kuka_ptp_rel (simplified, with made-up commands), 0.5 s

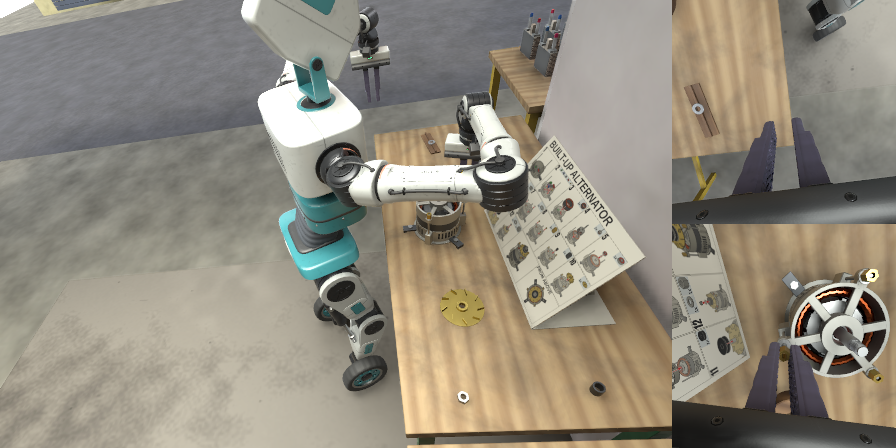R joints 107 50 -101 116 -80 87 -162, 402 -202 156, 0 0 -100, -73 68 0, 12. L joints 106 68 -82 119 -72 107 -57, 360 299 246, 0 0 -100, -93 36 0, 20. Torso joints 396. Base. Camera -141 -849 887, 15 69 -71, 91 -37 -16

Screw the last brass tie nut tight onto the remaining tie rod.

R: PTP_REL {A1 -0.86, A2 0.00, A3 -0.38, A4 0.16, A5 -0.93, A6 -0.71, A7 -0.05}
R: GRIP(0.1)
